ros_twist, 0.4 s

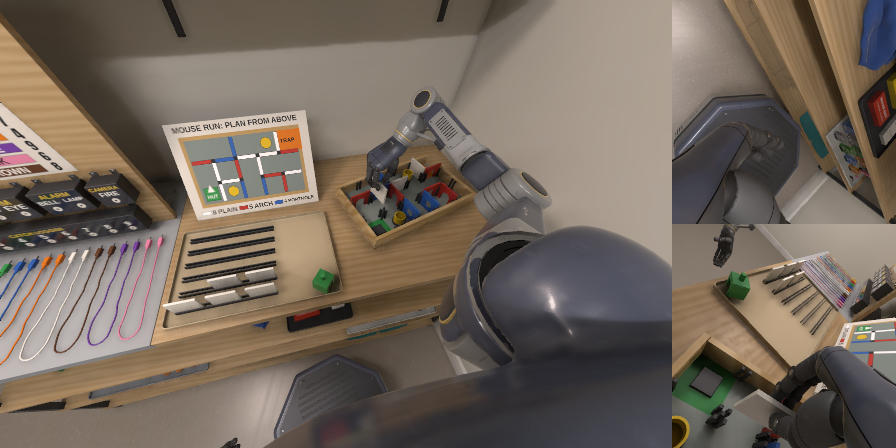R 510 -370 996, 0 1 -100, -2 100 1, 4, tips 15 38 124, 24 56 125, 7 57 125, -10 40 64, -21 39 58. L 98 250 686, 6 -99 -14, -40 -15 90, 96, tips 15 12 123, 21 -106 124, 4 -106 125, -13 -107 122, -28 -104 102. Base. Head -25 52. Camera 100 -33 1467, 55 -26 -79, -42 -91 0

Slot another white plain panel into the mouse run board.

right_twist: {linear: {x: 0.000, y: -0.016, z: 0.000}, angular: {x: 0.00, y: -0.01, z: 0.05}}
right_gripper: {position: 0.000}
right_thumb: {thumb_x: 0.000, thumb_y: 0.000, thumb_z: 0.000}
right_index: {index_x: 0.000, index_y: 0.000, index_z: 0.000}
right_middle: {middle_x: 0.000, middle_y: 0.000, middle_z: 0.000}
right_ring: {ring_x: 0.000, ring_y: 0.000, ring_z: 0.000}
right_little: {little_x: 0.000, little_y: 0.000, little_z: 0.000}
left_twist: {linear: {x: 0.000, y: 0.000, z: 0.000}, angular: {x: 0.00, y: 0.00, z: 0.00}}
left_gripper: {position: 0.096}
left_thumb: {thumb_x: 0.000, thumb_y: 0.000, thumb_z: 0.000}
left_index: {index_x: 0.000, index_y: 0.000, index_z: 0.000}
left_middle: {middle_x: 0.000, middle_y: 0.000, middle_z: 0.000}
left_ring: {ring_x: 0.000, ring_y: 0.000, ring_z: 0.000}
left_little: {little_x: 0.000, little_y: 0.000, little_z: 0.000}
cmd_vel: {linear: {x: 0.000, y: 0.000}, angular: {z: 0.000}}
head: {pan: 0.00, tilt: 0.00}
